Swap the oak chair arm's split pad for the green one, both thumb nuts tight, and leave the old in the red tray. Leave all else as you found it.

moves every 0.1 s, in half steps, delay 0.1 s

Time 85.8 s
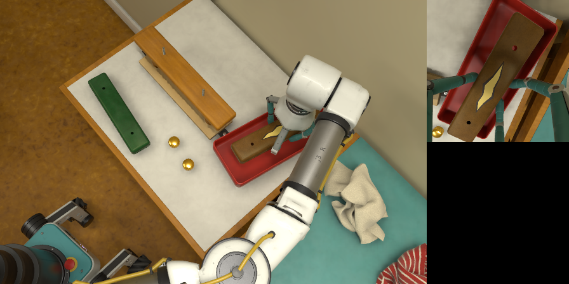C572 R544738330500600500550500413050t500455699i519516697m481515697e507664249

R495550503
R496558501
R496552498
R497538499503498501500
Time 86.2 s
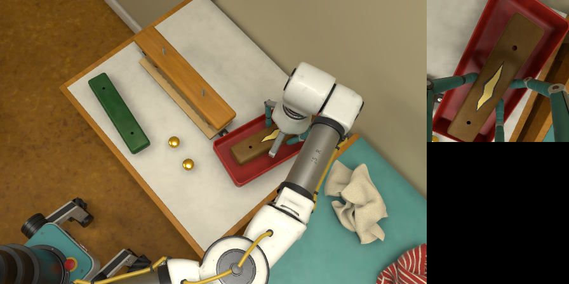C572 R544747331500600500550499413050t500455699i519516697m481515697e506667249

R496526501
R496518501t500521496i500494499m501493499
R497510499500500500500t500507499i501496500m499495500
Rt500499500i501500500m499500500
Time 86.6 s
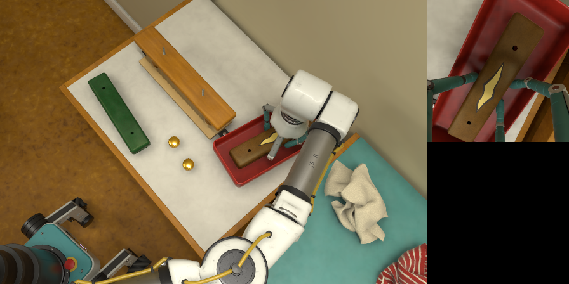C572 R544752331500600501551500414050t500455699i519517697m482517697e506670249

R497498499t500498500i502499500m498499500
Rt500498500i503500500m497500500
Rt500498500i503500500m497500500
Rt500495500i508503500m492503500
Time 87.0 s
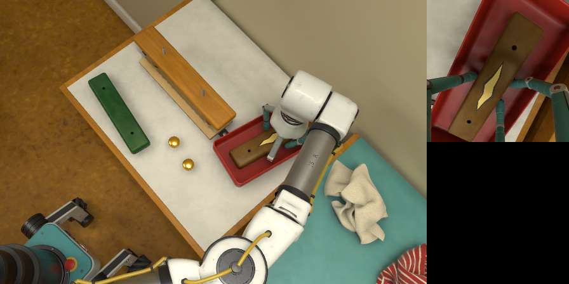C572 R544752331500600500551500414056t500451699i521517697m479517697e506670249

Rt500492501i517507502m482507502
Rt500495501i517506502m483507502
Rt500499500m488504501
Rt500503500
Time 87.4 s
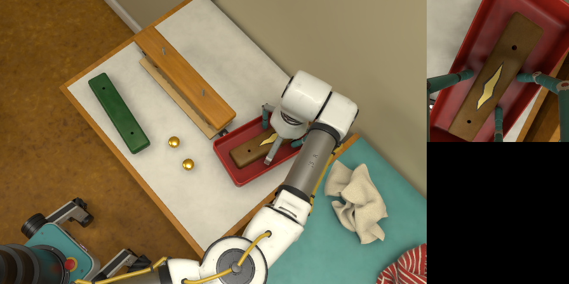C572 R544752331500600500551500414085t500444700i539524699m461524699e506670249

Rt500504500m498500500
Rt500504500i501500500
Rt500504500m499500501
Rt500503500
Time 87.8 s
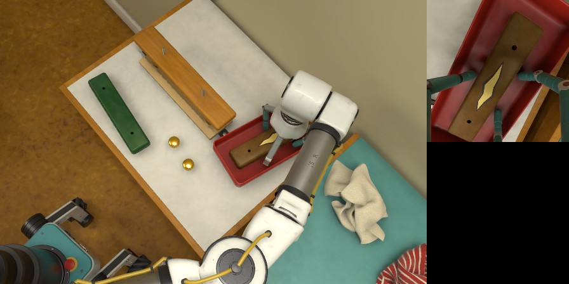C572 R544752331500600500551500414085t500449699i541524699m458524699e506670249

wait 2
R497476499
R497450499
R497410499
R494382499
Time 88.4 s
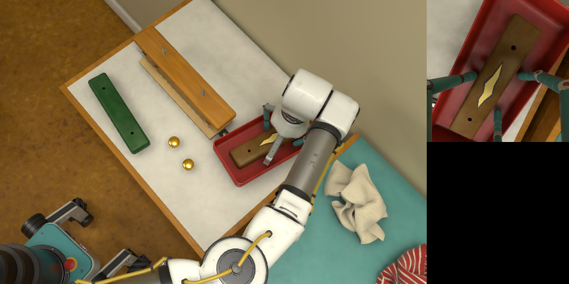C572 R544750331500600500551500414084t500451699i541524699m458524700e506669249

R490362500500502500500
R481358501500506500500
R454370507500518500500
R423392511497530499500i501501500
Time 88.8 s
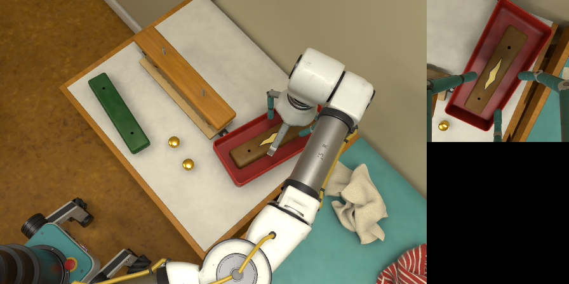C572 R543730331500600501550501413084t500451699i541524699m458524700e507660248

R390428516497544499500
R369460521498552501500t500499500i502501500m499501500
R359482523500556500500e499492503
R354494524501558502500e498496508
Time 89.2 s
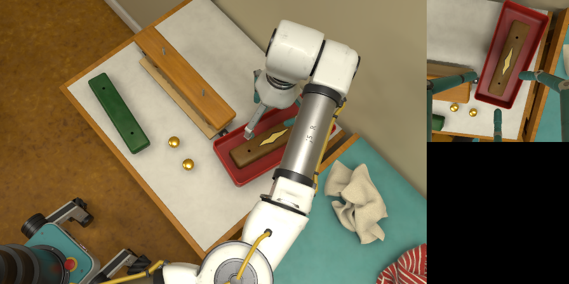C572 R529716333501600500530500405085t500451699i542525699m458524700e506654247

R353496522501558502500t500499500e497496517
R353498522499560503500m499500500e494496523
R353498522499560503500
R353498522498560501500t500499500i501501500m499501500
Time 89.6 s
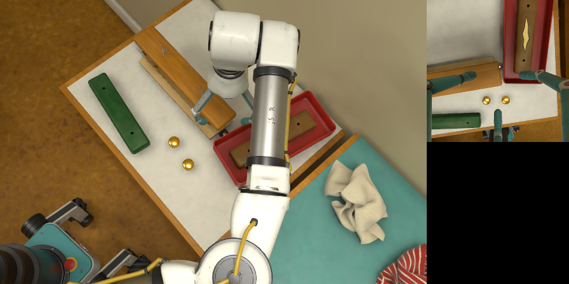C572 R505715338501600500498500400087t500450699i543525699m457525700e506653249

R352498523500560500500
R352498523500560500500t500499500m499501500
R354498524501560502500i501500500
R354498524501560502500t500499500
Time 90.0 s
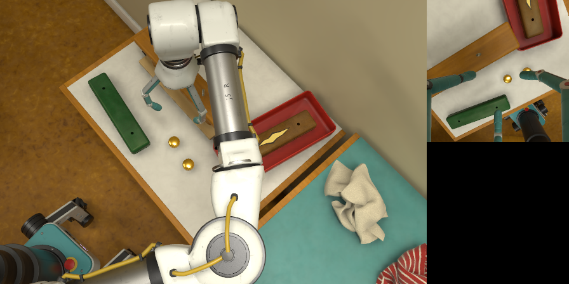C572 R481715342501600500464500407089t500449699i544526699m456526700e503652257

R354498524499560503500
R353500522499558503500
R356508523499558503500
R365522522500554500500t500499500i501501500m499500500e461496570
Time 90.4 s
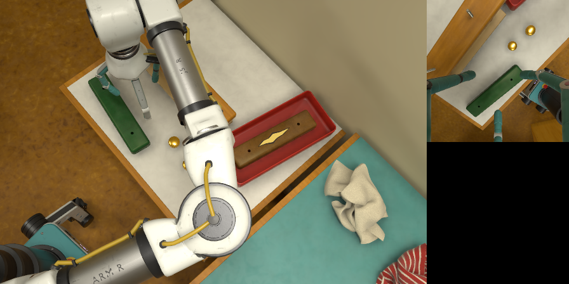C572 R457715346500600500435500424090t500448699i544525699m456526700e499651269

R399560515500542500500
R438596508500526500500
R472620502
R490620500
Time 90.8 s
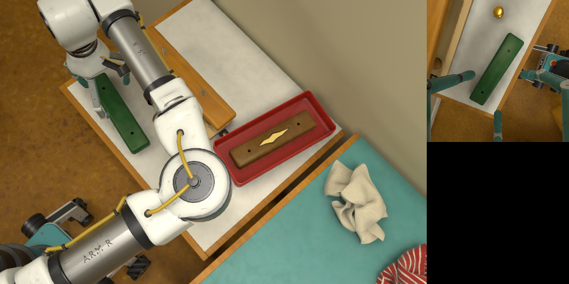C572 R439723349501600500418500443091t500448699i545526699m455526700e493652279

R494596499
R496566498
R497536499
hold
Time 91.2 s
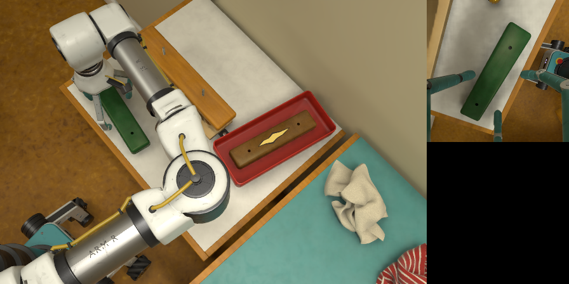C572 R438741349500600500417500445091t500448699i545526699m455526700e493661280

hold
hold
hold
R498512501
R498526501
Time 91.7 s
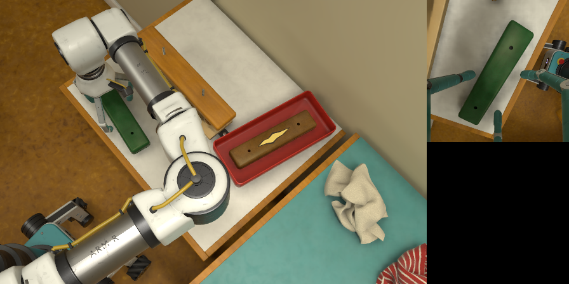C572 R438743349500600500417500445091t500448699i545526699m455526700e493662280

R498542501
R498548501
R497542499
R497532499
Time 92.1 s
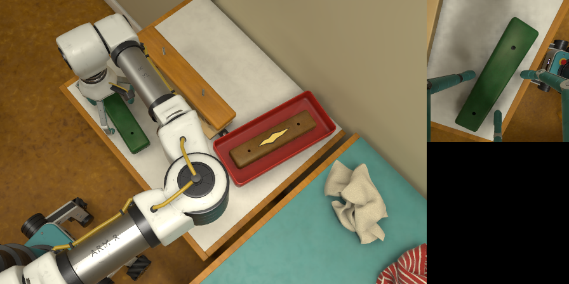C572 R439749350500600500417500444091t500448699i545526699m455526700e493665281

R497518499
hold
hold
hold
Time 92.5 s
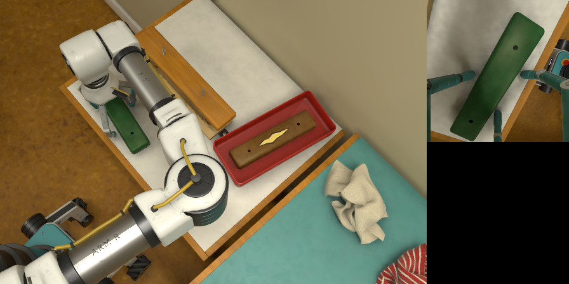C572 R438753350500600500417500445091t500448699i545526699m455526700e493668281

hold
Rt500506500i495497500m505497500
Rt500511500i490494500m510495500
Rt500512500i490494500m510494500
Rt500506500i490494500m510494500
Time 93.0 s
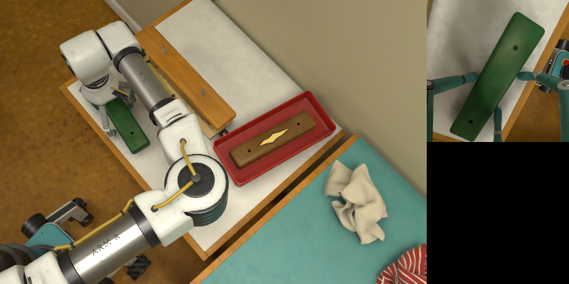C572 R438753350500600500417500445075t500456700i538522699m462522700e493668281

Rt500497500i490494500m500499500
Ri490493500
Rt500512499i495495499m509494498
Rt500525496i489492496m522487495
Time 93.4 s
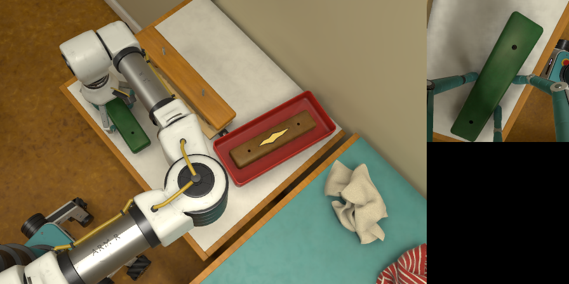C572 R438753350500600500417500445067t500454700i528517700m465520700e493668281

Rt500530493i482486493m527484492
Rt500527494i482482493m518482494
R497488499t500523495i488480494m507480496
R497468499i495479496m500479497
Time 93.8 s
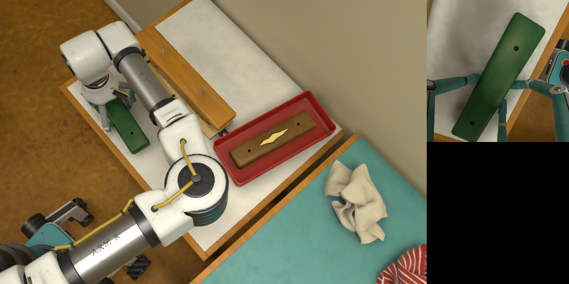C572 R438753350500600500417500445050t500459699i519519697m483520697e493668281

R497436499i497479497m499479498
R497402499i499480497
R498376501i501480498m499481498e505434489
R497364499500500500500i502480497m499481497
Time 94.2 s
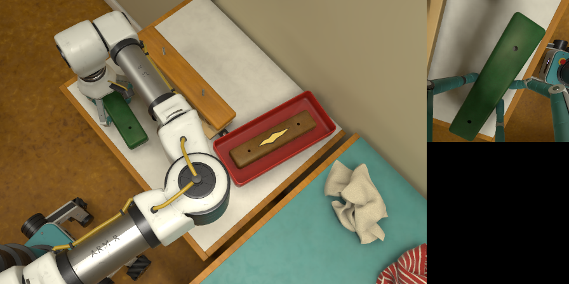C572 R439743350500600500417500445050t500455699i518516697m481516697e493664280

R503360501i503480497m497480497
R509364503
R536384514500496500500
R570420528500494500500
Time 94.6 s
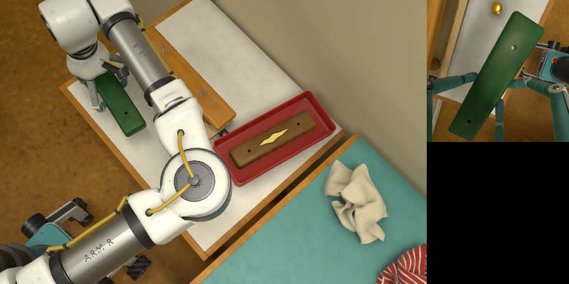C572 R440720350500600500417500445050t500454699i519515697m481514697e493652279

R602454540500490500500
R621480546500490500500
R626490550500488500500i503481498m497482498
R626496550502488499500
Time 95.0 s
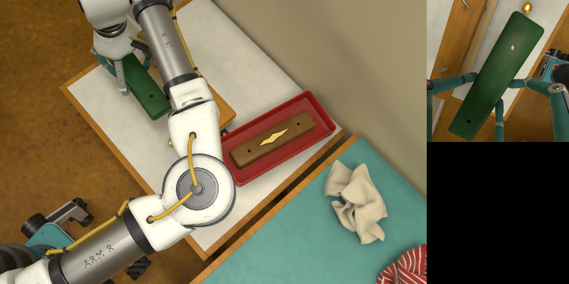C572 R456713356499600500420499440050t500454699i519515697m481514697e494649276

R621502546501488497500
R611510543501490497500
R585518532501492497500
R551526521
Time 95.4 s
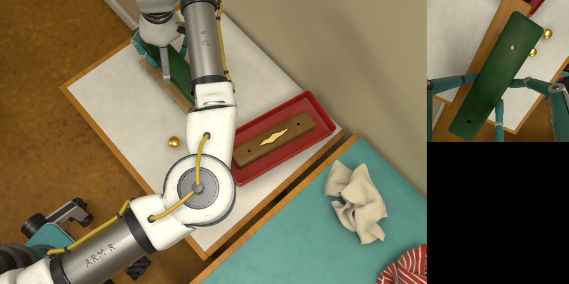C572 R477714364499600500424499435050t500454699i519515697m481514697e494650277

R523524509
hold
R500504500
hold
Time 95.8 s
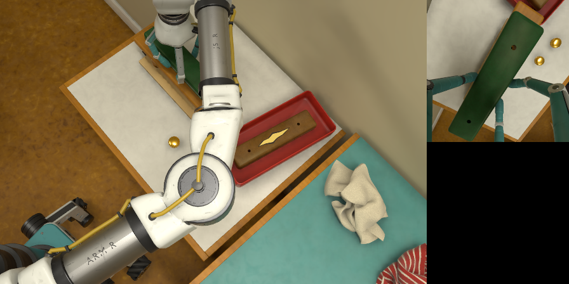C572 R482718366500600500425500434050t500454699i520515697m481514697e494652278

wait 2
R496498501
R494502499
R494506499
R494508499
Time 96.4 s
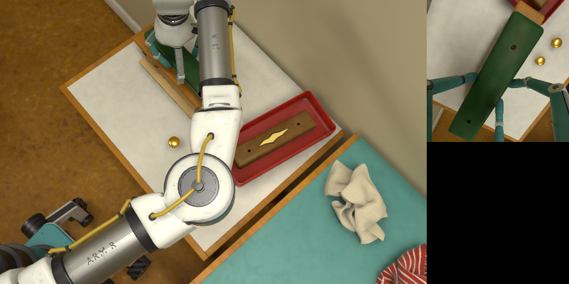C572 R482718366500600500425500434050t500454699i520515697m481514697e494653278

R494508499
R494510499500498500500
R494510499
R496512498
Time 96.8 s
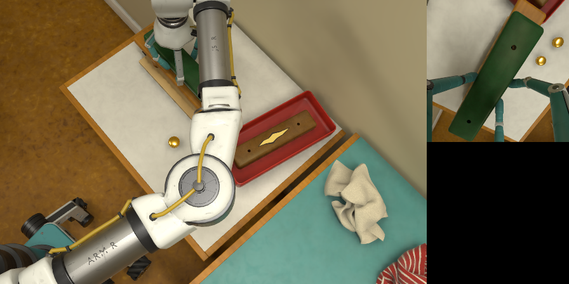C572 R481720366500600500425500434050t500454699i520515697m481514697e494653277

R497510499
R497510499
R497510499
R497510499
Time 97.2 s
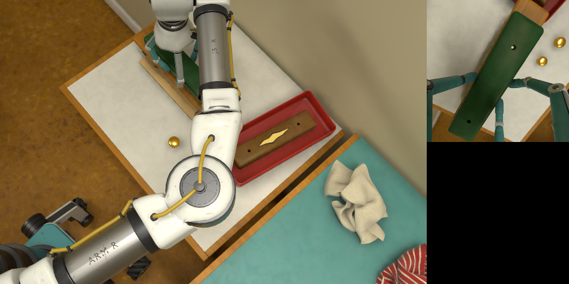C572 R481722366500600500425500433050t500454699i520515697m481514697e494655277

R497510499t500529494m496483498
R497510499
R497512499
R497512499
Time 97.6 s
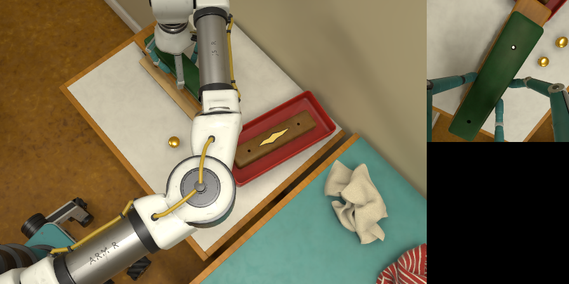C572 R481725366500600500425500433050t500454699i520514697m481514697e495656277

R497512499
R497510499
R497510499
R497510499
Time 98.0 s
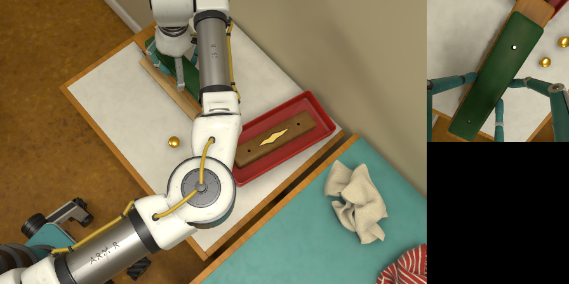C572 R481727366500600500425500433050t500454699i520514697m481514697e495657277

R497510499
hold
hold
hold
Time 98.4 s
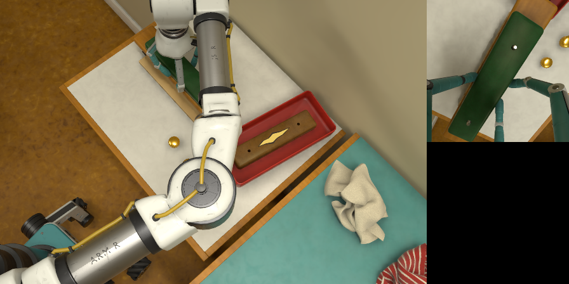C572 R481729366500600500425500433050t500454698i520515697m481514697e495658277

hold
Rt500522497i497493499m501494500
Rt500508500i500495500m499496500
Rt500499500i501500500m499500500
Rt500498500i502499500m498499500
Rt500498500i503500500m497500500
Rt500499500
Rt500498500i503500500m497500500
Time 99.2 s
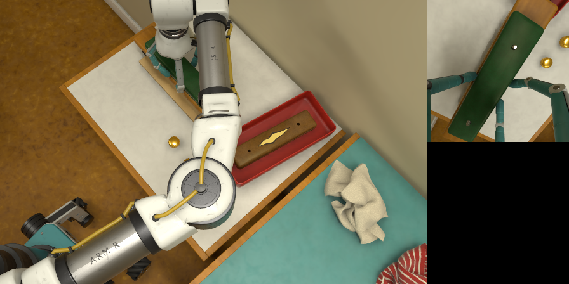C572 R481729366500600500425500433055t500451699i521516697m479516697e495658277

Rt500494500i514505501m486505501
Ri519508502m483507502
Rt500498501i514506502m486506502
Rt500500501i508504501m492503501
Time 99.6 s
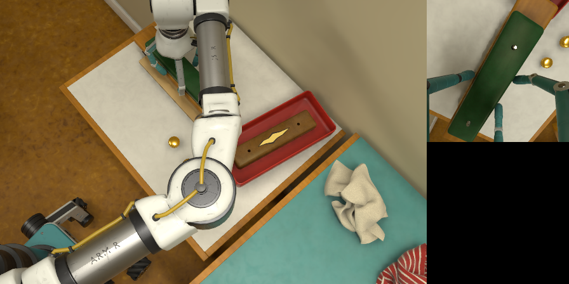C572 R481729366500600500425500433077t500446699i534521699m466521699e495658277

Rt500502500i503501500
R497496499t500502500
R497490499t500503500
R497478499t500504500
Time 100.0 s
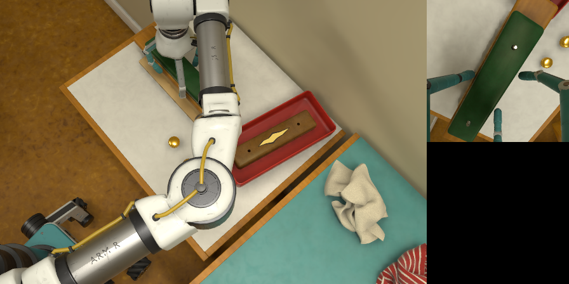C572 R481729366500600500425500433087t500447699i542524699m459524700e495658277

R496446498t500504500
R496418491500494500500t500502500i498498500m503499500
R494416458500472500500t500505500i496497500m504498500
R491434419499448498500t500500501i494496500m506496500e532466433
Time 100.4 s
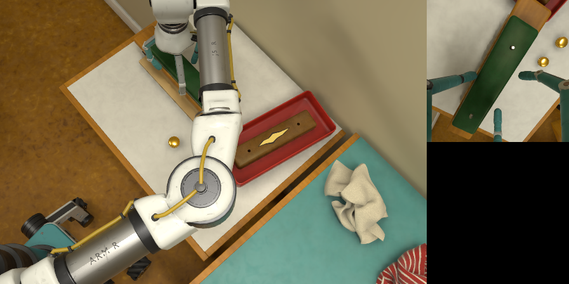C572 R481722365500600500426500433083t500451699i542524699m459524700e495655277

R489464384499426498500t500499500i490495500m509494500
R489492370500414500500t500504500i497498500m503498500
R488530375498412501500t500514498i490494498m510494498
R489564391498418501500t500504500i497498500m504498500
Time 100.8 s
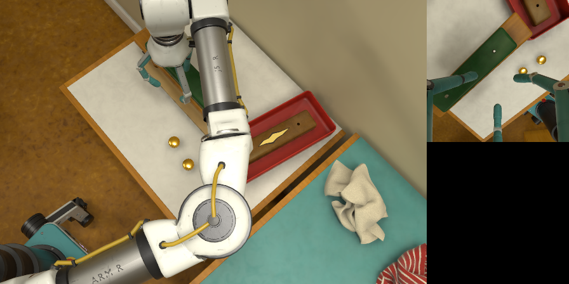C572 R480714350501600501454501411069t500453700i533519699m467518700e501651263

R492596416497432499500t500503500i496498500m504498500
R491616441498446501500t500504501i497499501m502499501
R493622461498462501500t500511500
R494614477498476501500t500508499i490494498m511494498
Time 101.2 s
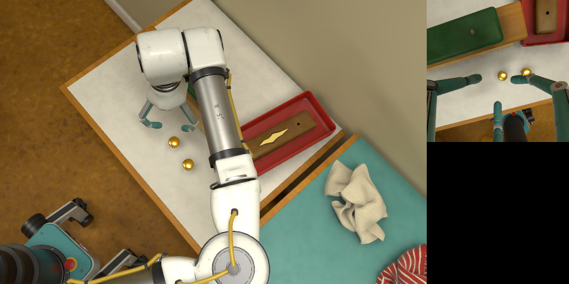C572 R479728334501600501494501400054t500463699i528516699m473515699e506658250

R495588489500486500500t500501500i499499500m501500500
R497562495t500501501
R496534498
Rt500502500
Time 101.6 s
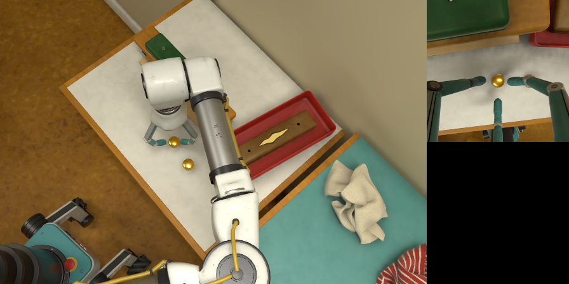C572 R478745331500600500506500400044t500469700i524514699m476514699e507666248

hold
hold
hold
R498508501
R498518501
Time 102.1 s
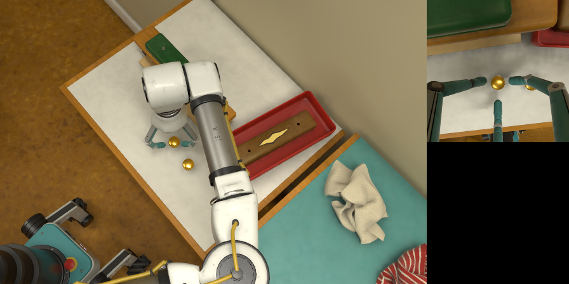C572 R478747331500600500506500400045t500471700i525514699m475515699e507667247

R498528501
R498530501
R498526501e499508503
R498520501
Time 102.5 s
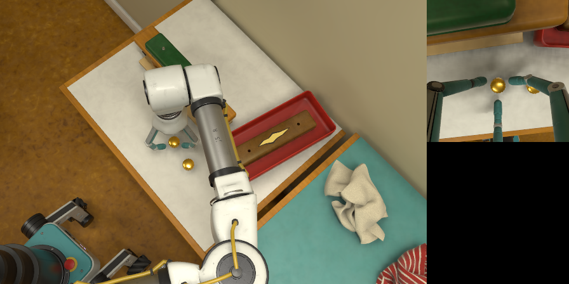C572 R478751332500600500506500400045t500471700i525514699m475515699e507669248

R497512499
hold
hold
Rt500503500i498499500m502499500
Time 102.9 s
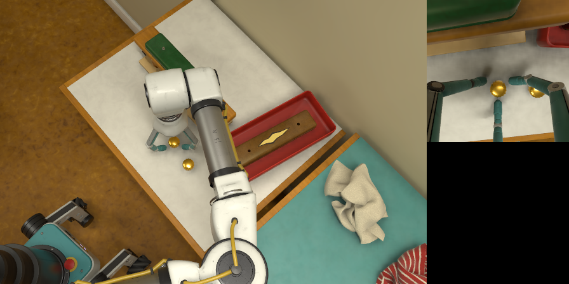C572 R478754332500600500506500400045t500471700i525514699m475515699e507669248

Rt500509500i493496500m507496500
Rt500512500i490494500m510494500
Rt500502499i498499499m503498499
Rt500507498i492495498m509495498
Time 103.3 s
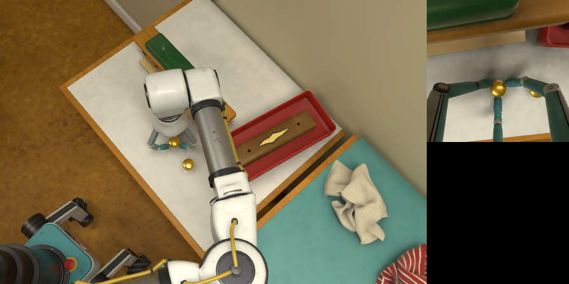C572 R478754332500600500506500400027t500481700i517510699m482510699e507669248

Rt500511496i486492495m514492495
Rt500514496i483490494m517490494
hold
hold
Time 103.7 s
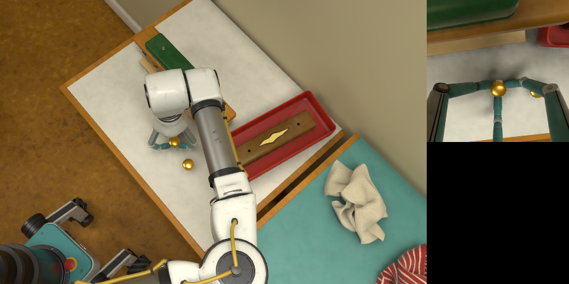C572 R478754332500600500506500400023t500483698i516509699m484509699e507669248

R497480499i483491494
R498458501499496498500
R497424507499478498500
R496398515500452500500
R492384524498420501500
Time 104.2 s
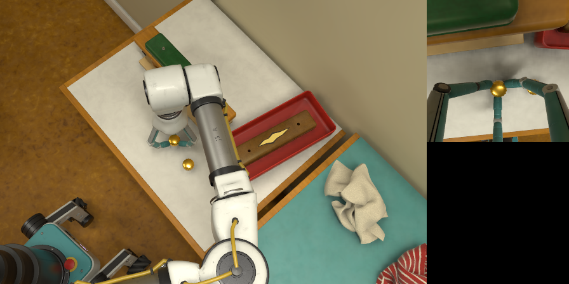C572 R478748332500600500509500400023t500483698i516510699m484509699e507667248

R493380532498396501500
R491384537498380501500t500511497i484490494m516492494
R490392543500374500500e485452542
R490404553500374500500
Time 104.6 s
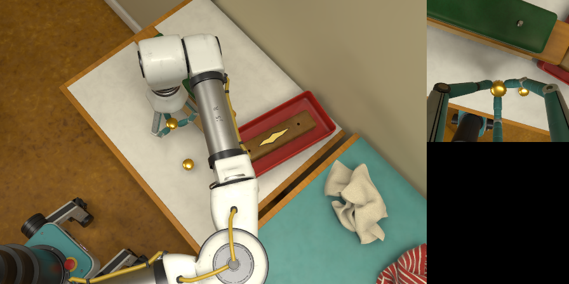C572 R478730337500600500557500418023t500483698i516510699m484509699e505660253

R488420564500374500500
R486440579500372500500
R484460591500372500500
R483478603500372500500
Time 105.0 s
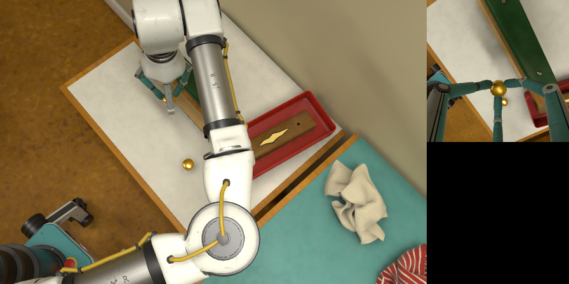C572 R476716347500600499597500477023t500483698i516509699m484509698e502653263

R482490612502374499500
R480498617502372499500
R480502617502374499500
R482510609502384499500
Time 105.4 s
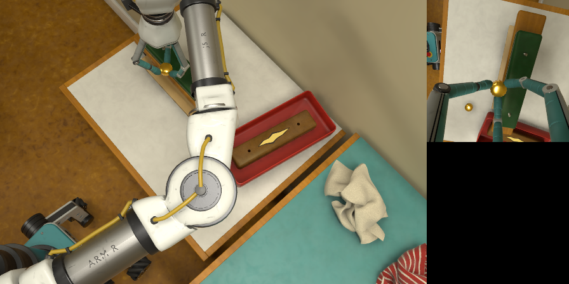C572 R474713365500600499588501547023t500483698i516509699m485509698e493653279

R484518593502400499500
R488526564502430499500i483490494m516493495
R494526533502460499500
R496518512
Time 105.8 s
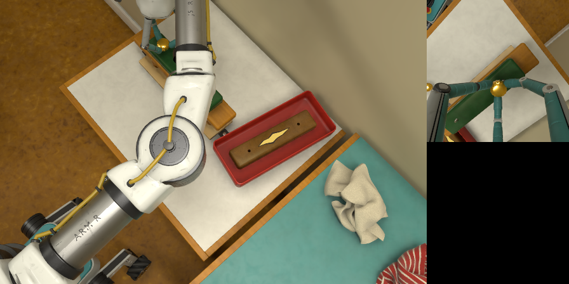C572 R472716381500600499547501588023t500483698i516509699m485509698e482654293

R498508501
hold
hold
hold
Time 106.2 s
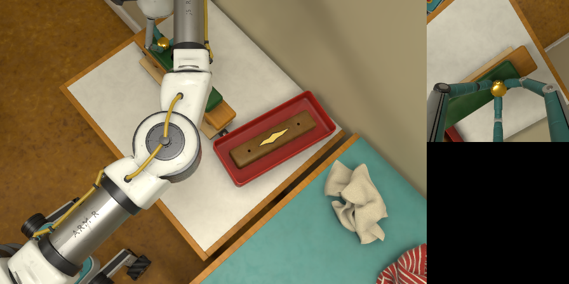C572 R472719383500600499540501592023t500483698i517509699m485509699e482655294

R496500498
R495504496503500501500
R495508496
R495510496
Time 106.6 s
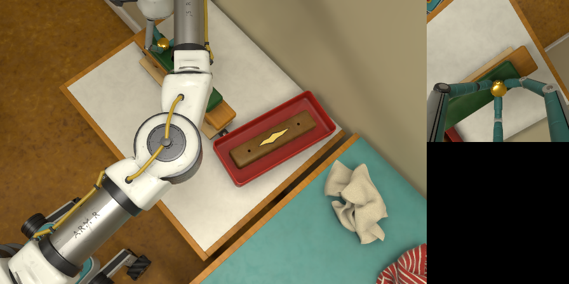C572 R472720382500600500540500592023t500483698i517509699m485509699e482655294

R496510498
R497510499i482491493
R497508499
hold
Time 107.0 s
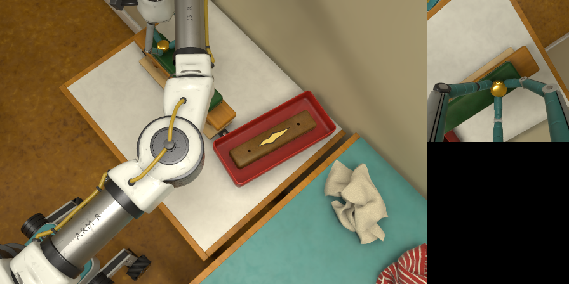C572 R472722382500600500540500592023t500483698i516509699m485509699e483657293

R497498499
hold
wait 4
R497498499500546500500
R497498499500594500500
